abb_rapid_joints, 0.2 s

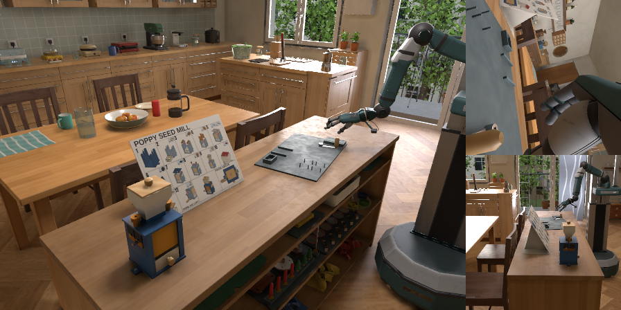R joints 64 58 112 -60 -34, 324 -549 908, -5 -66 -75, 76 -51 41, 64, tips 15 5 127, 20 93 128, 4 75 122. Torso joints 739. Base. Camera 1845 69 1474, -69 -59 -42, -65 76 1
MoveAbsJ [63.7,58.3,112.2,-60.0,-34.3], vmax, fine, tool0;
g_MoveTo 64.3;
Set_thumb [14.7,4.9,126.9];
Set_index [20.0,93.2,127.6];
Set_middle [4.4,75.2,122.3];
Set_torso [738.6];
Set_base [0.0,0.0,0.0];

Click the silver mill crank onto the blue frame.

g_MoveTo 96.0;
Set_thumb [15.3,-12.6,122.6];
Set_index [24.2,106.9,124.3];
Set_middle [6.6,101.1,125.4];
Set_base [-0.2,0.0,0.0];
